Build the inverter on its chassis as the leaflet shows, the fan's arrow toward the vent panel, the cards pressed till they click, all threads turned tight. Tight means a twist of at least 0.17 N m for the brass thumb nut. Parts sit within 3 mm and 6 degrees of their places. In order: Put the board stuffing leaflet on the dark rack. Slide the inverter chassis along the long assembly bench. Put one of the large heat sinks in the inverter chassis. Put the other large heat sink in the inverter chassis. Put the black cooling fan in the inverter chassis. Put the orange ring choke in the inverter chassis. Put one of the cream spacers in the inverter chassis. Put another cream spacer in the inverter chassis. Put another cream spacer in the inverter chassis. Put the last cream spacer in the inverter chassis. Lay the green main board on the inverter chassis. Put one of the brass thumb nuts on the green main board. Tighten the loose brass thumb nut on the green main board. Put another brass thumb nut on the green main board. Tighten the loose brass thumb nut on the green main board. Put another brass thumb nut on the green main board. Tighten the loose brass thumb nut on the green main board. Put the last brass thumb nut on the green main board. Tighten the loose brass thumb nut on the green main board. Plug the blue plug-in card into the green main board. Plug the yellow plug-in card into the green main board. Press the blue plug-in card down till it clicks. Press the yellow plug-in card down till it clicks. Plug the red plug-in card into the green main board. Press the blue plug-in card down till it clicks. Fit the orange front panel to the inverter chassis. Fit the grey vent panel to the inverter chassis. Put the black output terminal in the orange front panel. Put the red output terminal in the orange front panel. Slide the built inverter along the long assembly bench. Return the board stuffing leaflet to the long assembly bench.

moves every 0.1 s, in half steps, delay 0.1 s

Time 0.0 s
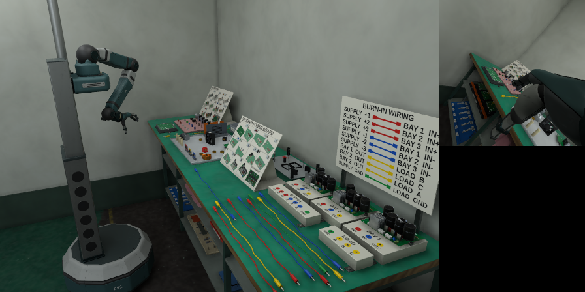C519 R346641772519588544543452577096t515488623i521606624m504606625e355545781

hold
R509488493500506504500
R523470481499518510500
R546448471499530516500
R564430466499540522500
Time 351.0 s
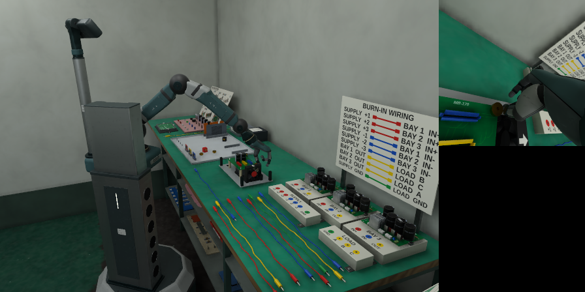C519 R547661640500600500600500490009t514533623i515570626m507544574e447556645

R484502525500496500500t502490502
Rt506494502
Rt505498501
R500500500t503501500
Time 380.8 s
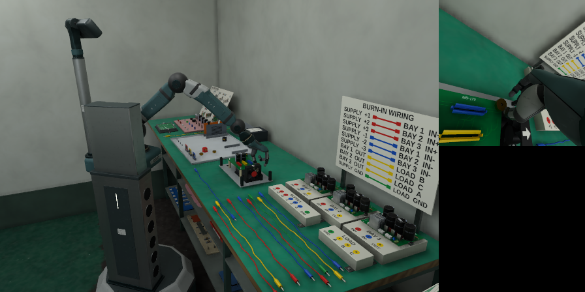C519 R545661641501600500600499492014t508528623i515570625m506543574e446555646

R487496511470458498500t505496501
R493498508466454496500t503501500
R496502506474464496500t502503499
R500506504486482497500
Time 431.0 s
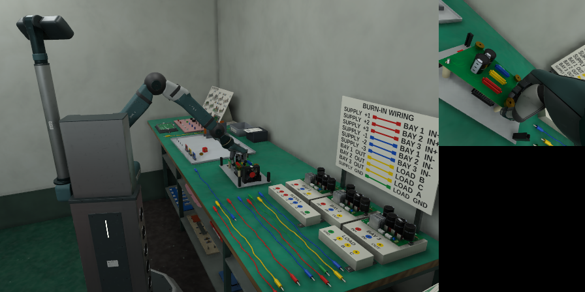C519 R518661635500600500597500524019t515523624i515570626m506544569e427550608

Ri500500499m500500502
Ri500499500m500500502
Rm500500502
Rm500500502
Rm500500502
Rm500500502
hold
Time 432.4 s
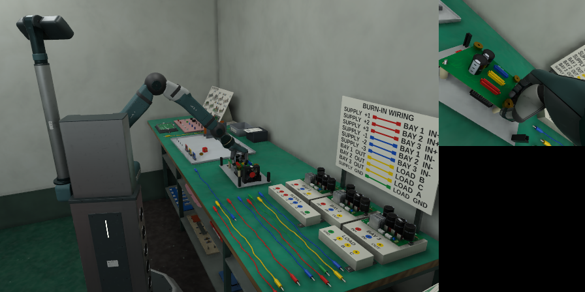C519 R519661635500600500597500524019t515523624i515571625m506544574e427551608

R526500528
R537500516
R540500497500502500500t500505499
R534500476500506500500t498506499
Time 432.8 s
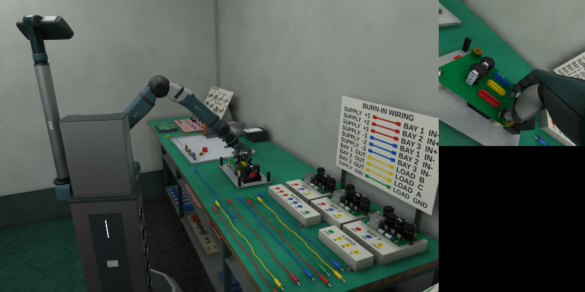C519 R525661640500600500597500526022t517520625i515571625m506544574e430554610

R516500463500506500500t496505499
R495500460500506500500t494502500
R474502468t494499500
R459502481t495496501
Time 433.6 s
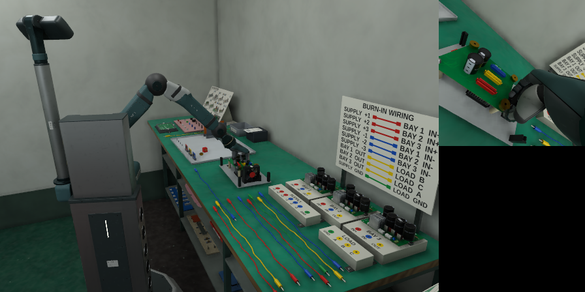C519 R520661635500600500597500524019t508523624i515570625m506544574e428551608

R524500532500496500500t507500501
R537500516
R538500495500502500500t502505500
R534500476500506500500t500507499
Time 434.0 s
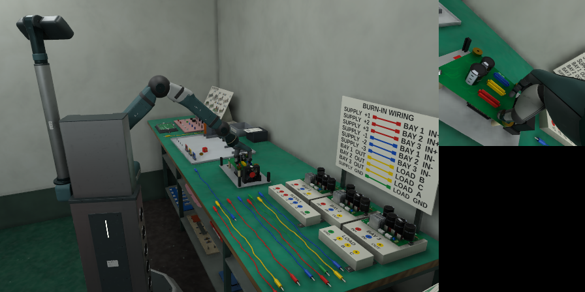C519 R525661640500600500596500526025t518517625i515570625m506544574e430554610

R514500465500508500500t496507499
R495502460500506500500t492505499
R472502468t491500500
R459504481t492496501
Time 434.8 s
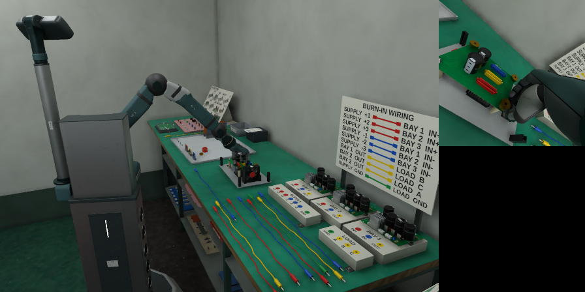C519 R520661634501600500597499524019t509523624i515570625m506544574e428551608

R524500532t505499500
R537500516t505504500
R540500497500502500500t503507500
R534500476500506500500t500509499
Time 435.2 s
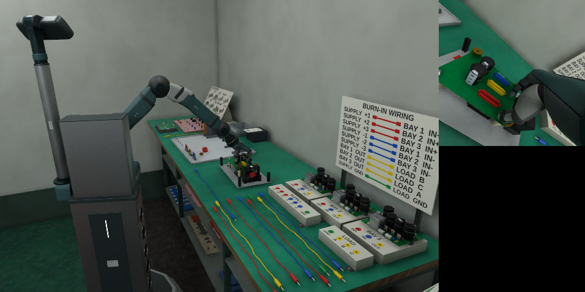C519 R525661640500600500597500526026t518516625i515570625m506544574e430554610

R514500463500506500500t496508499
R495502460500506500500t493505499
R472502468t493500500
R459502481t494497501
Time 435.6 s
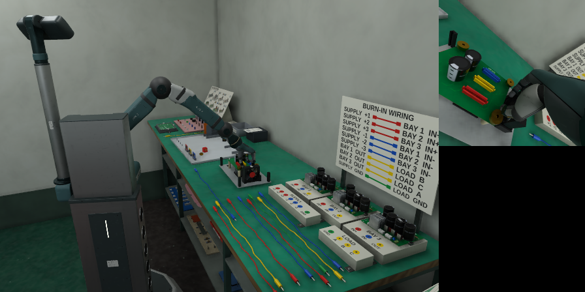C519 R526661633500600501598499521011t516532623i515570625m506544574e431554607

R456502503500496500500t496493501
R462504522500494500500t499490502
R482502535500494500500t503490502
R503502538500494502500t506495501
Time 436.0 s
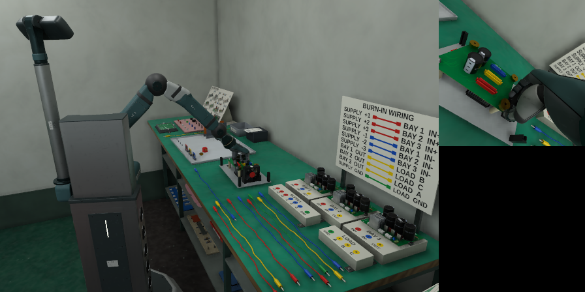C519 R520661635501600500597499524021t508521624i515570625m506544574e428551608

R524502532t507499501
R537502516t507503500
R540500497500502498500t505507500
R534500478500504498500t501510499
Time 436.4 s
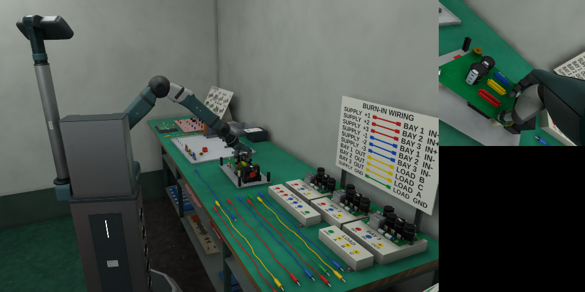C519 R525661640500600500597500526027t518515625i515570625m506544574e430554610

R514500465500506500500t497510499
R495500460500506500500t493506499
R474502468500504500500t492501499
R459502481t493496500
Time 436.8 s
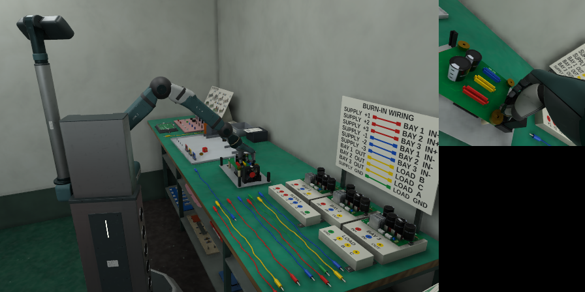C519 R527661633500600500598500522011t519531623i515570625m506544574e432555608

R456504501500498500500t495492501
R461504517500494500500t498488502
R475504518t502488503
Rt506492502
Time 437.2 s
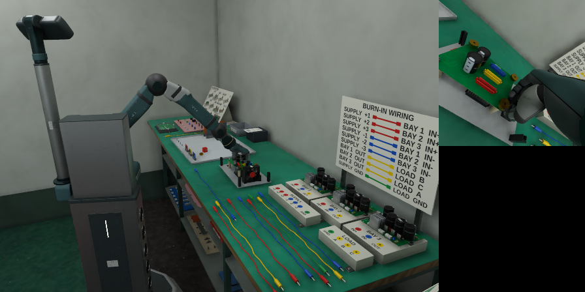C519 R520661634501600500597499524018t508524623i515570625m506544574e428551608

Rt506497501
Rt503502500
R498500500
R494498500
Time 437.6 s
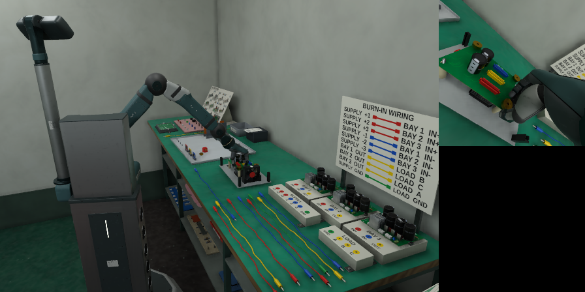C519 R519661635501600500597499524021t515521625i515570625m506544574e427551608

R490498497498498500500t500502500
R490498499492490497500
R496498502488482497500
R500500504484478495500
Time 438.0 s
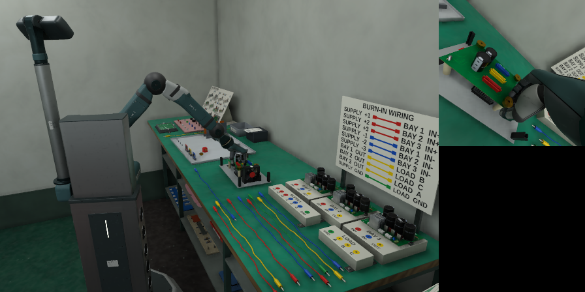C519 R518661634502600497596499529019t515523625i515570625m506544574e426550608

R500500504484476495500
R498500504484476493500
R498500502484476493500
R498500502485476491500
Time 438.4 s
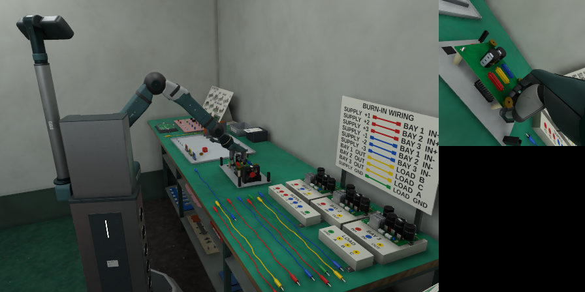C519 R518661635508599485588500547018t515524625i515570625m506544574e426550609

R498500502487480491500
R498502502492488495500
R498504500
hold
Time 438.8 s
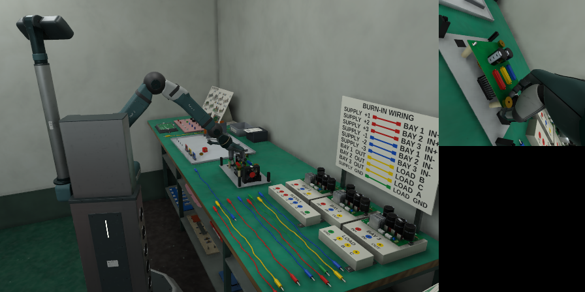C519 R518661635514597480583500555018t515524625i515570625m506544574e426550609

R500502500500500500500
hold
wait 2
Rt500506500i500496500
hold
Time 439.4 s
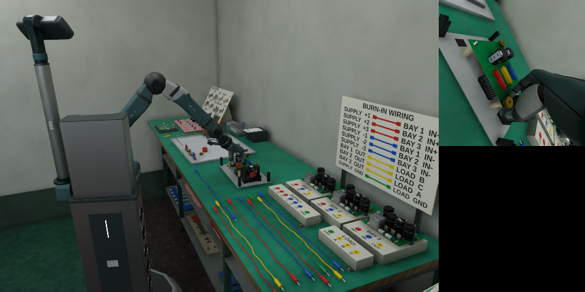C519 R518662635514597480583500555018t515524625i515570625m506544574e426550609

Ri500495500
Rt500505500i500495500
Rt500500499i500495500
Rt500504499i500497499
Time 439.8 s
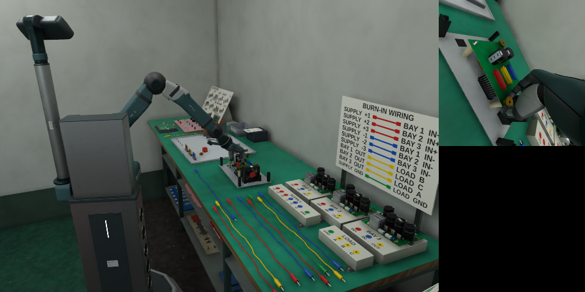C519 R518662635514597480583500555011t515529625i515566626m506544574e426550609

Rt501512496i502489496m500500498
Rt502521493i503482493m500500497
Rt502522492i503480493
Rt502521493m500500497
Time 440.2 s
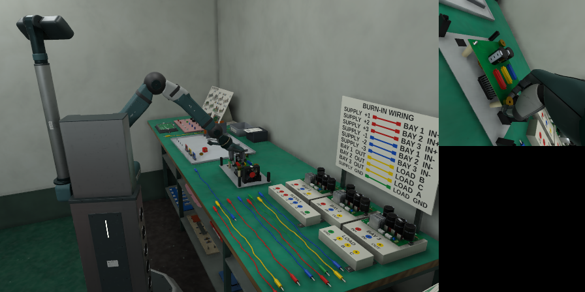C519 R518662635514597480583500555008t515531624i516564625m507544572e426550609

Rm500500497
Rm500500497
Rm500500497
R500498500504506502500
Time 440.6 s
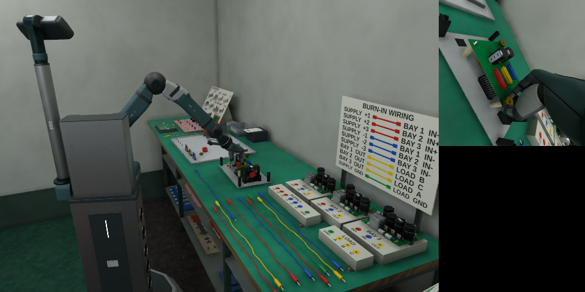C519 R518662635514597480583500555008t516531624i515564625m507544568e426550609

R502498498510514507500m500500497
R502498498515522509500
R502498496518526507500m500500497
R502498496518528507500
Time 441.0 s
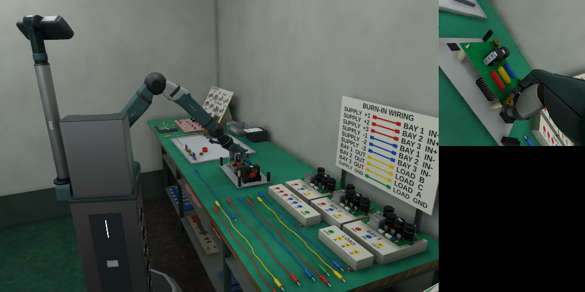C519 R518662635507599486589500545008t514531624i515564625m507544565e426550609

R502498496518528507500
R502498494518528507500
R500498494518528505500
R500498494520528503500
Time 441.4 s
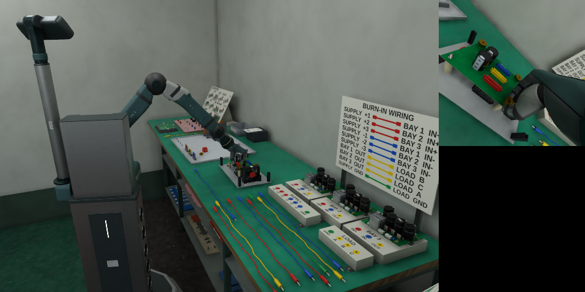C519 R518662634500600499597500526008t514531624i515564625m507544563e427550608

R500500494520528503500
R500500494520528503500
R498500494518526501500
R498500494518526501500
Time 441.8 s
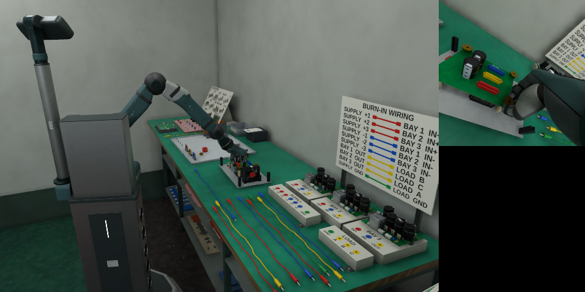C519 R518662634500599513600500506008t514531624i515564625m507544563e427550607

R498500494520526499500
R498500494516520499500
R498500496
hold
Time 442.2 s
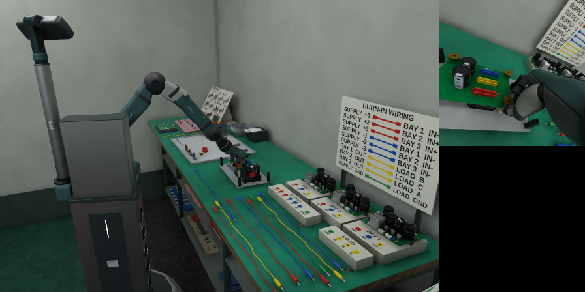C519 R518662634503597525599500490007t515531624i515564625m507544563e426550606

hold
Rt501510497i502490497
Rt499500500i500499500
Rt500498500i500502500
Rt500496500i500504500
Rt500496500i500504500
hold
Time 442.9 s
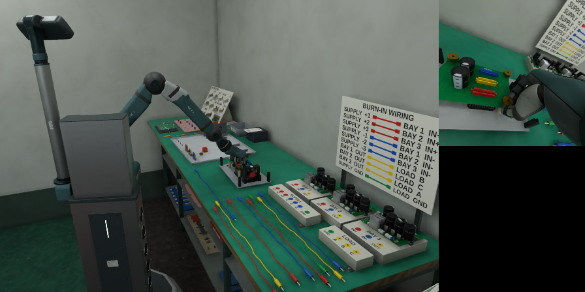C519 R518662633503597525599500490011t515529624i515566625m507544563e426550606

Rt500496500m500499504
Ri500501500m500499507
Ri500501500m500499507
Rm500500506
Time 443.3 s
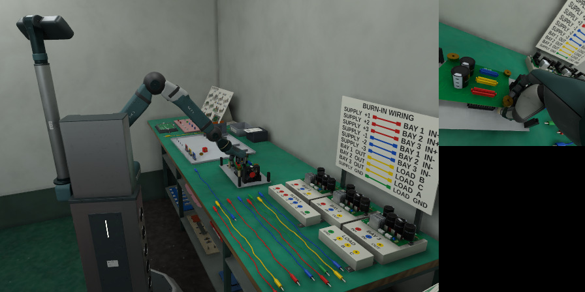C519 R518662633503597525599500490017t515524624i515569625m507543568e426550606

Ri500501500m499501503
Rm500500502
Rm500500502
R500498502492490499500m500500502
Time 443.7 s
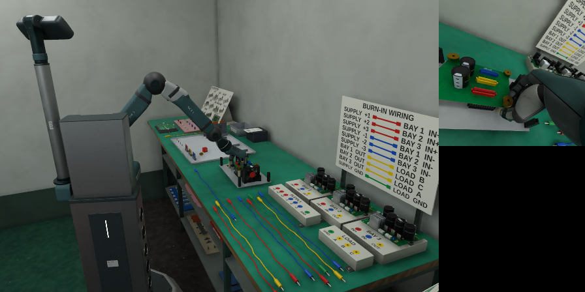C519 R518662633503597525600500490018t515524624i515570625m506543573e426550606

R502494504480474501500
R502494506470460500500
R501496508466454498500
R499498508466452494500
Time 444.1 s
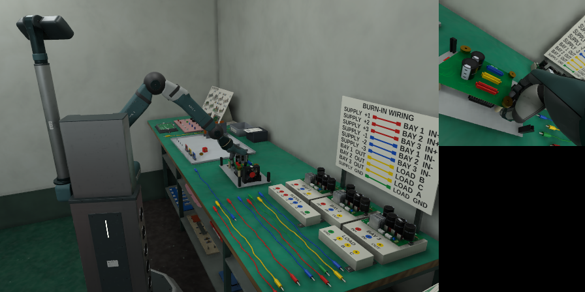C519 R518661634499600509599500511018t515524624i515571625m506543574e426550607

R497498508467452490500
R497500508469452488500
R495500508469454486500
R496502506477464488500
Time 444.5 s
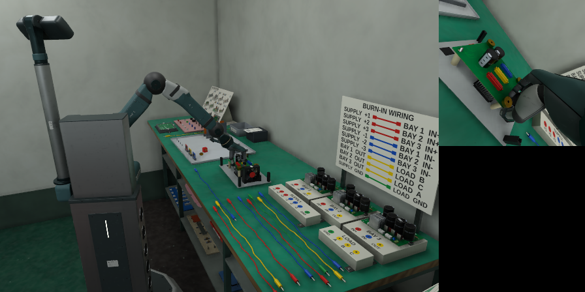C519 R518661634508599486589499545018t515524624i515571625m506543574e426550608

R498504504488482493500
R500506502
hold
hold
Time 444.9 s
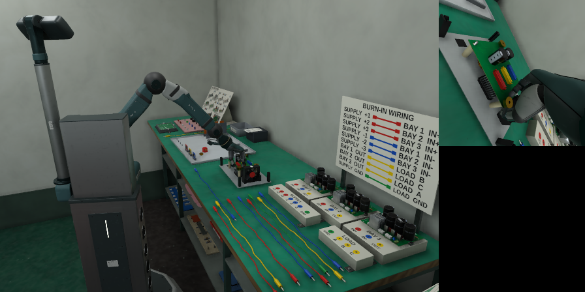C519 R518662635514597480583499555018t515524624i515571625m506543574e426550609

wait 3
Rt500504500i500496500
hold
Rt500504500
Rt500504500i500496500
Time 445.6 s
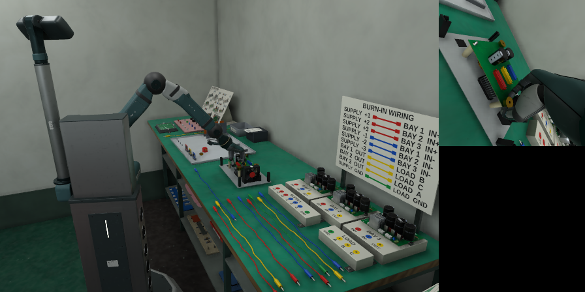C519 R518662635514597480583499555014t515527624i515568625m506543574e426550609

Ri500496500
Rt500503500i500496500
Rt500499500i500498500
Rt501507498i501493498m500500499
Rt501515495i502485495m500500497
Rt502522493i503480493
Rm500500497
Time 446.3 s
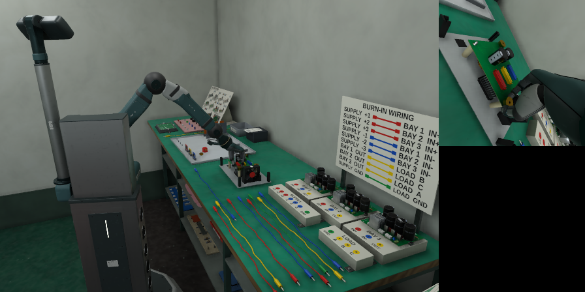C519 R518662635514597480583499555007t515531624i516563625m506543571e426550609

Ri503480493m500500497
Rm500500497
Rm500500497
Rm500500497
R500500498504506502500
R500498496510516507500m500500497
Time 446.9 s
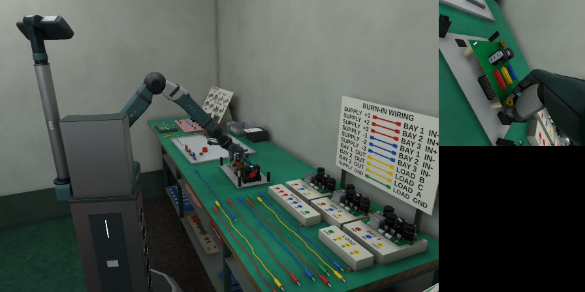C519 R518662635514597480584499555007t515531624i515563625m507544567e426550609

R502498496515522509500
R502498496517526509500
R502498494517528509500m500501498
R502500494518528507500
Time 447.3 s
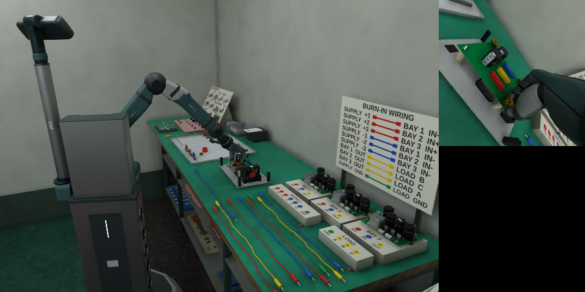C519 R518662635506599488590499543007t515531624i515563625m507544565e426550609

R500500494518528505500
R500500494518528505500
R500500494520528505500
R500500494520528503500
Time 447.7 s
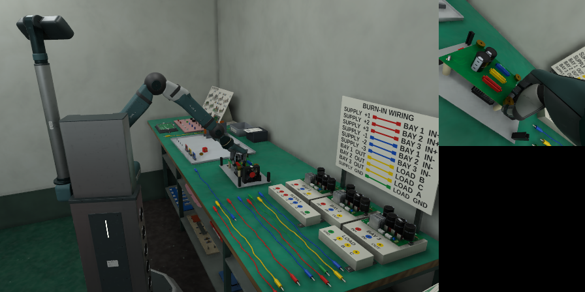C519 R518662634500600500597500524008t515531624i515563625m507545563e427550608

R498500494520528503500
R498500494520526501500
R499500492518526501500
R497500492518526499500
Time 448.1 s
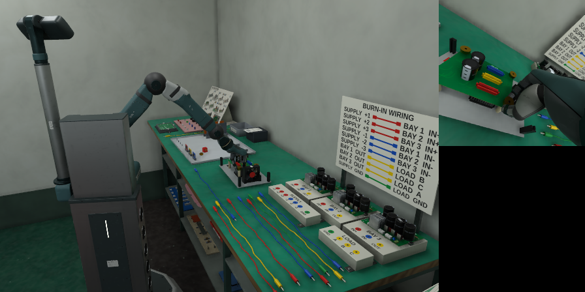C519 R518662634500599516600500501008t515531624i515563625m507545563e426550607

R496502494516520499500
hold
hold
hold
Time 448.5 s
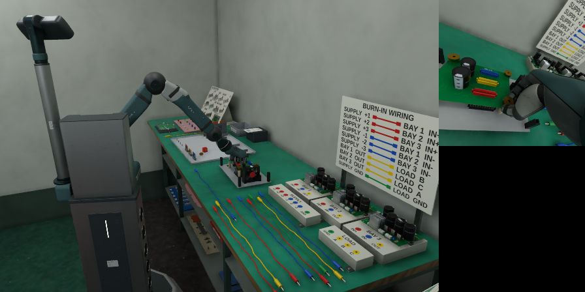C519 R518662634503597525599500490008t516531624i515563625m507545563e426550606

R500500500500500500500
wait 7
Rt500514495i503486495
Rt500504499i501496499
Rt500499500i500501500
Rt500497500i499503500
Rt500495500i499505500m500500501
Rt500494500i500506500m500499505
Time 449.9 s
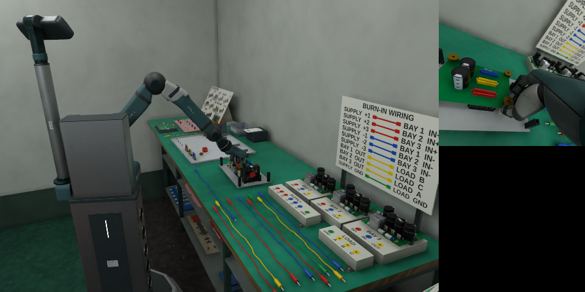C519 R518662634503597525599500490012t516528624i515566625m507545563e426550606

Ri500504500m500498507
Rt499498500m500499507
Rm500500506
hold
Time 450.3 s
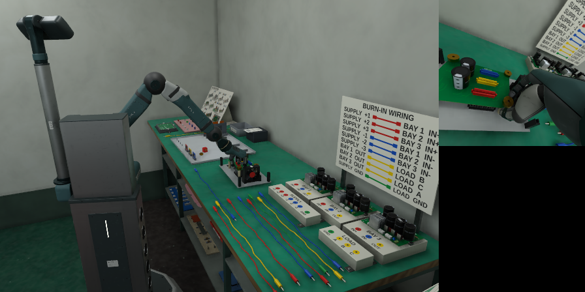C519 R518662634503597525599500490018t515523624i515570625m507543571e426550606

hold
R500496502486482501500m500500501
R500494504472464500500
R500494506466454498500
